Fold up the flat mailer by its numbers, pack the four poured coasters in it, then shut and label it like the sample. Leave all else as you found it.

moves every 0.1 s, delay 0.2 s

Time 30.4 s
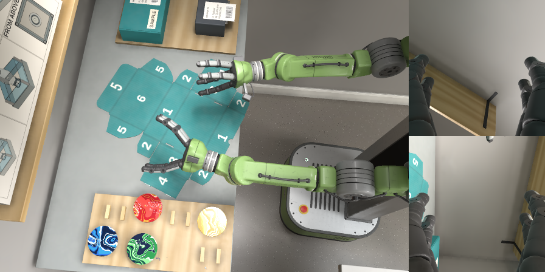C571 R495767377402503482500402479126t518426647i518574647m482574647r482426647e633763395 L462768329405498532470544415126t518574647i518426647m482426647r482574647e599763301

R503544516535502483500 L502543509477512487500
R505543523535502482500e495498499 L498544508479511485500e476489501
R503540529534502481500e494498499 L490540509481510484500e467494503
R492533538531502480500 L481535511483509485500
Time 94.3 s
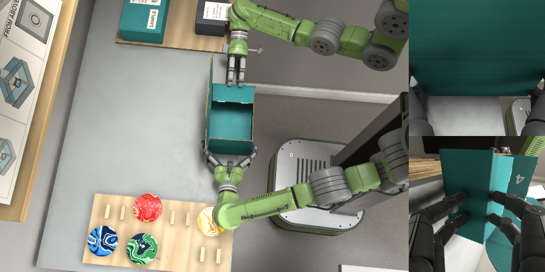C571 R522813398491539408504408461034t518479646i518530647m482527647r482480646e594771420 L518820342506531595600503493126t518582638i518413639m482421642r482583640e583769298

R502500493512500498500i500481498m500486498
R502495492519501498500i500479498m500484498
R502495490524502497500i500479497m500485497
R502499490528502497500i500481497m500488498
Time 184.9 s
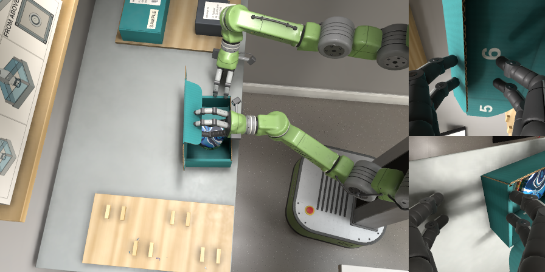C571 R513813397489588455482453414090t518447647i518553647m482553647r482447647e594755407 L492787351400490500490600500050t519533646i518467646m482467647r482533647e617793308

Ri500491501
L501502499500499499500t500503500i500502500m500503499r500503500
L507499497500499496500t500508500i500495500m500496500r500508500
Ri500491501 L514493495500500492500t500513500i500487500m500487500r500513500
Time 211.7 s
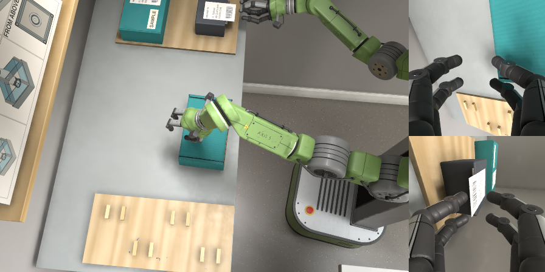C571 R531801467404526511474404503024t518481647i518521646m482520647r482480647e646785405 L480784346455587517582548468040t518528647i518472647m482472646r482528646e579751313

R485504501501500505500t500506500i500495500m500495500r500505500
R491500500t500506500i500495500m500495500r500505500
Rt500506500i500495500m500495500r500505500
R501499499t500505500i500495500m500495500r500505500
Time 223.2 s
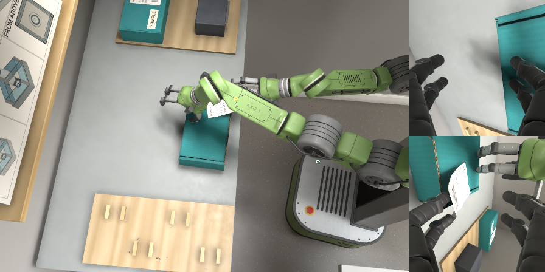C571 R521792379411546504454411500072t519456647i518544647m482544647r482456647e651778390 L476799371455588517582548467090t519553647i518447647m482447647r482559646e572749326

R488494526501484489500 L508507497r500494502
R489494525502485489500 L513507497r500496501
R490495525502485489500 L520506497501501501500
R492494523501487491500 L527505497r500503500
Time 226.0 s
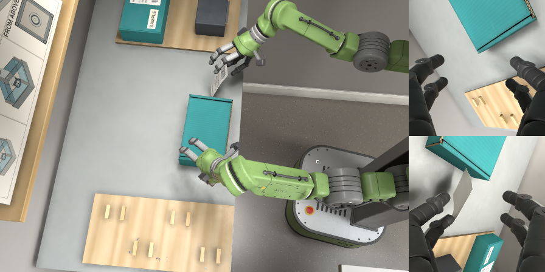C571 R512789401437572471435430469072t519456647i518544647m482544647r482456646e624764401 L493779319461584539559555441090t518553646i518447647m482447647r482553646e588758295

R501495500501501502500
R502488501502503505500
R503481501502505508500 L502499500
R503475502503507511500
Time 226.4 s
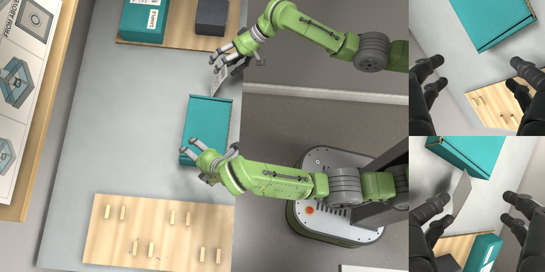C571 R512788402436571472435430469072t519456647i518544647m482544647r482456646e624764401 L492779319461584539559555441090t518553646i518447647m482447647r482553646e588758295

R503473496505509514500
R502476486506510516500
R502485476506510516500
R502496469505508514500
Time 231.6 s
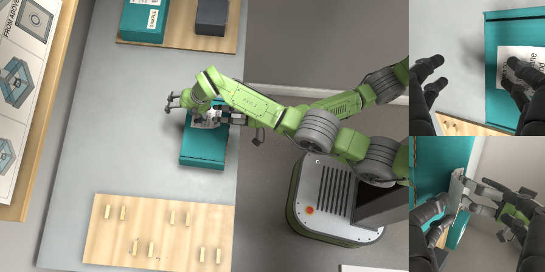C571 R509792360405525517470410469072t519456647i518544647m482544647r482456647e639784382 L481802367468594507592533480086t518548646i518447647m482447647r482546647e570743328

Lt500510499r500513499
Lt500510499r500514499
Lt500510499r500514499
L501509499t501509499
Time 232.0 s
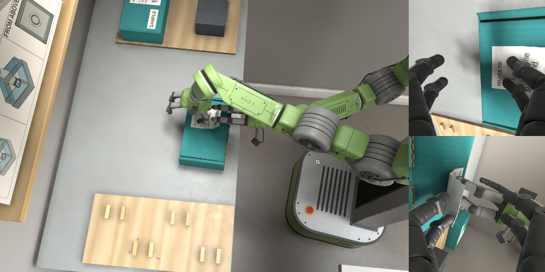C571 R509792361405525517470410469072t519456647i518544647m482544647r482456647e639784382 L482802367471596506593529480086t518549647i518447647m482447647r482549647e569741329

L499510499r500514498
R501500500r500501500 L498510499r500514498
R502500500 L498511499500500501500
R504500499 L498511499501500502500
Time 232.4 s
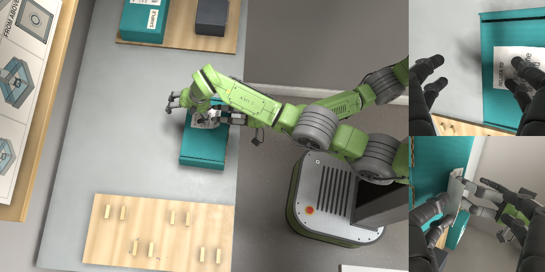C571 R509792361405525517470410469072t519456647i518544647m482544647r482456647e639784382 L482802368471596506594529480093t518555646i518447647m482447647r482552646e568740329

R506500499 L499511499t500500501
R508500499r500500499 L500511499500500502500t500498501r500507500
R510499499 Lt500495501r500505501
R513498499500500500500 Lt500491501i500504500m500504500r500494502
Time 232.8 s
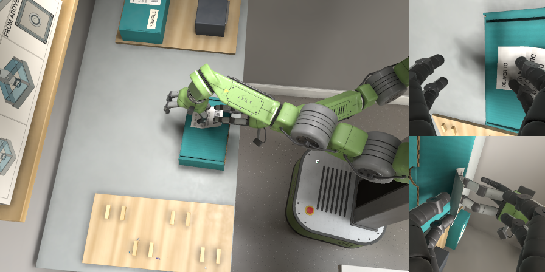C571 R511793360405525517470409470072t519456647i518544647m482544647r482455647e640784382 L480802368471596506594529480098t519560646i518447647m482447647r482557645e567739329

R515497499r500503499 Lt500485501i500511500m500512500r500483502
R514498499r500503499 Lt500483501i500519500m500520500r500472502
R511499498r500501500 Lt500486500i500519499m500518499r500473501
R507501499 Lt500494500i500507500m500506500r500484501
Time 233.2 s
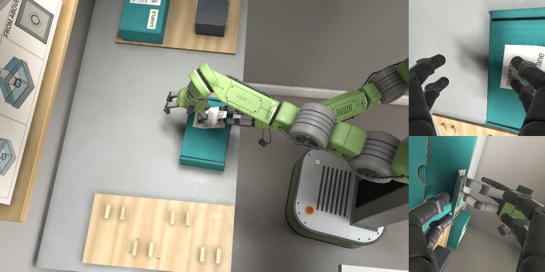C571 R515792360405525516471409470072t519456647i518544647m482544647r482456646e644785384 L480802368472596505594528480086t519553647i518451647m482451647r482558645e567738330

R505501499 Lt500505500i500488500m500487500r500508500
Rr500499500 Lt500513500i500481500m500481500r500517500
R501500500 L499508499t500514500m500484500r500516500
Lt500514500r500516500
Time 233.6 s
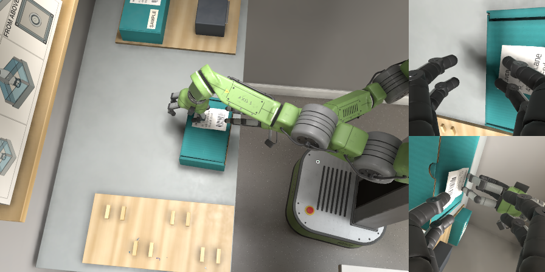C571 R520792359405525517471409470072t519456647i518544647m482544647r482457646e647785384 L481803368471596506593529480064t519543646i518463647m482463647r482538647e567739329

Lt500513500r500516500
Lt500512499r500516499
Lt500512499r500516499
Lr500516499
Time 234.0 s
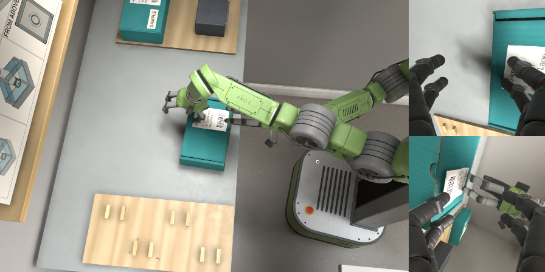C571 R519792359405525517470409470072t519456647i518544647m482544647r482456646e647785385 L479802368470595507593531480086t519550647i518448647m482448647r482546647e567739329

R500500499 Lr500516499
Lr500516498
Lr500516498
Lr500516498
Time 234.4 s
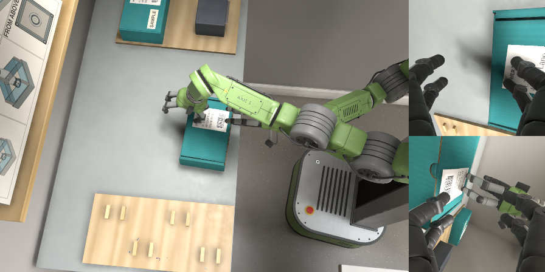C571 R520792359405525517471409470072t519456647i518544647m482544647r482456646e647785385 L479802368470595507593531480091t519554646i518447647m482447647r482550647e567739329

Lr500516498
R502498504499500499500 L504511499500501501500t499506500
R504496513498499498500 L504510501500502501500
R506494525497497496500 L503510502500502502500t500505500
R508492534496496495500 L503509503500502502500
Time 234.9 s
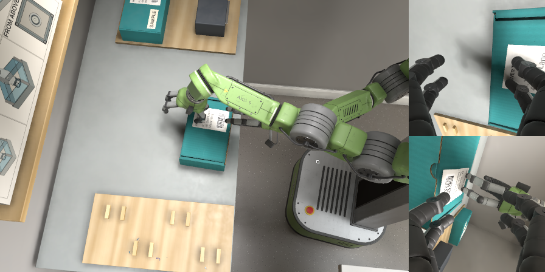C571 R520792360405526517470409470072t519456647i518544647m482544647r482456646e647785385 L479802368470595507593531480092t518556646i518447647m482447647r482553646e567739329

R507492539494496494500 L507509502t500503499r500512499
R505494541493495493500 L514509500501501502500t500502499r500511499
R503496541493495493500 L519509498t500501500
R501498539493495493500 L521509497501500502500t500499500r500511499
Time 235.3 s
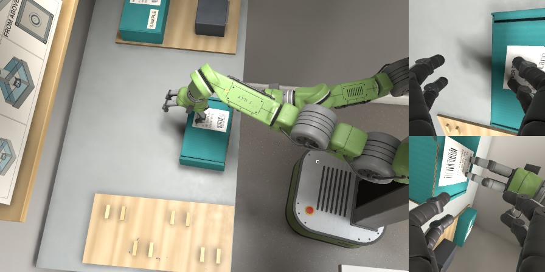C571 R523790373406534510465410474072t519456647i518544647m482544647r482456646e654782389 L480801369469595507592531477094t518557647i518447647m482447647r482556646e568740329

R499499538493494492500 L522508496t500498500e521528493
R498500538492494491500e493496502 L522508495500499502500t500499500r500511499e521525493
R498499537492494492500 L521508496t500499500
R498499536493494492500 L521507496501500501500
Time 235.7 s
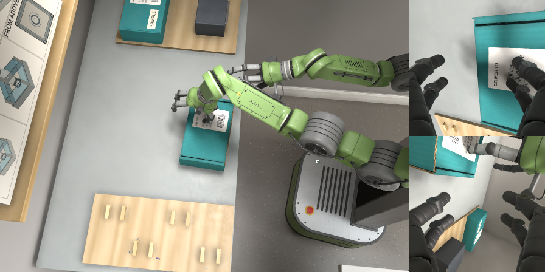C571 R523789391411545498456412481072t519456647i518544647m482544647r482456646e654778391 L487801368467594508591534477092t518555646i518447647m482447647r482554646e576748327

R499499531494495493500 L521507496501500501500t500499500
R500499523495496495500 L521506496501500502500
R500499514497497497500 L521506496
R501499505499499498500 L521506496r500513499
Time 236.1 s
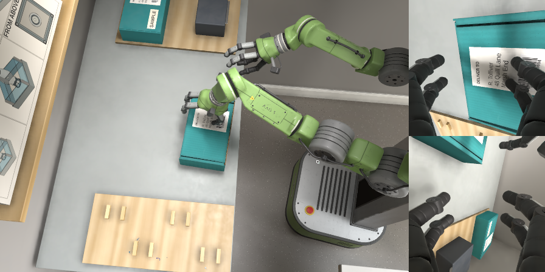C571 R522789406417554485448416486072t519456647i518544647m482544647r482456646e646776395 L495801367465593508591536477091t518554646i518447647m482447647r482553647e583754324

L516500496500500501500
L509490497
L502479494501501502500
L498469485502504503500r500496500
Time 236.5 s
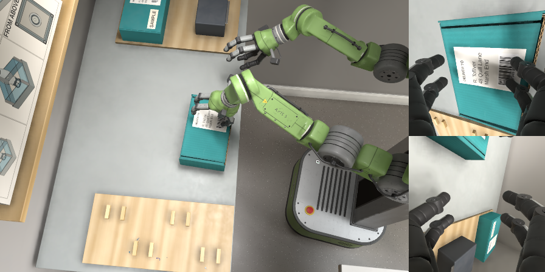C571 R522789410419556481446417487072t519456647i518544647m482544647r482456646e643775397 L502801365464593508590537477090t518554646i518447647m482447647r482556647e590759322

L497470472502507504500r500490501
R501499499 L497479461502510504500r500490501
L497486455502512504500r500493500
L496488454503513504500
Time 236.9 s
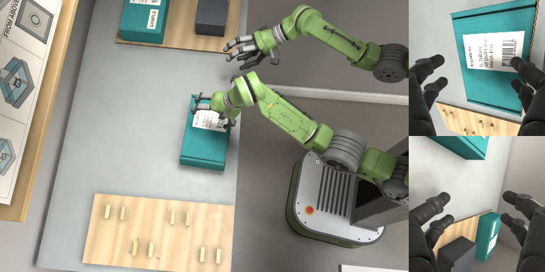C571 R522789410419556481446417487072t519456647i518544647m482544647r482456646e643775397 L502790359460591512587541473090t518553646i518447647m482447647r482560646e592757318

L495489455502512504500
L495489455502512504500
L496489456502512504500
L496489457502512504500
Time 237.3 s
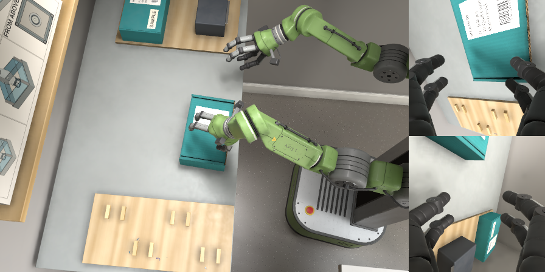C571 R522789410419556481446417487072t519456647i518544647m482544647r482456646e643775397 L500784340458588523578548459090t518553646i518447647m482447647r482553646e595760307

L497491463501510503500
L498493471501508503500
L499495482501505502500
hold
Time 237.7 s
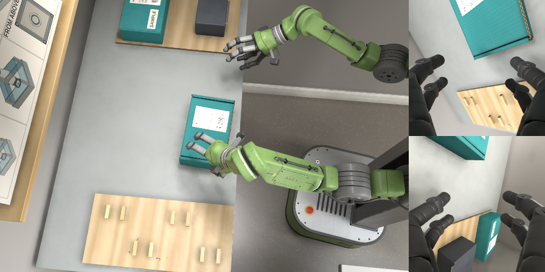C571 R522789410419556481446417487072t519456647i518544647m482544647r482456646e643775397 L498780322458585533566553448090t518553646i518447647m482447647r482553646e594759297

L501499499
hold
hold
hold
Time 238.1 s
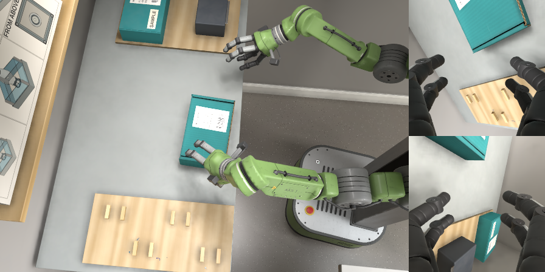C571 R522789410419556482446417487072t519456647i518544647m482544647r482456646e643775397 L497779317459584536563555445090t518553646i518447647m482447647r482553646e593759295

hold
hold
hold
hold
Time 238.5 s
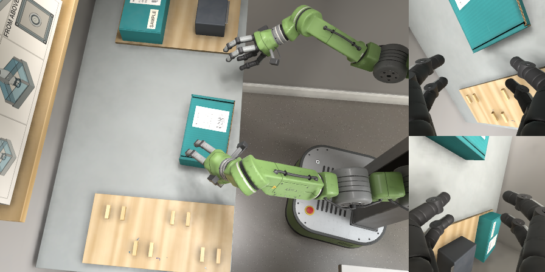C571 R522789410419556482446417487072t519456647i518544647m482544647r482456646e643775397 L497779317459584536563555445090t518553646i518447647m482447647r482553646e593759295

hold
hold
hold
hold
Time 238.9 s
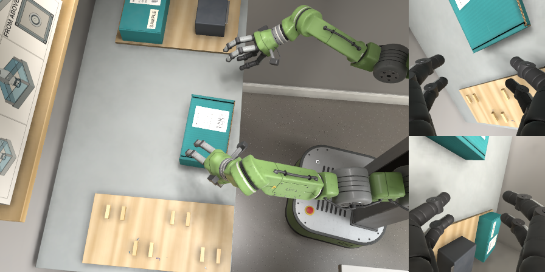C571 R522789410419556482446417487072t519456647i518544647m482544647r482456646e643775397 L497779317459584536563555445090t518553646i518447647m482447647r482553646e593759295

done
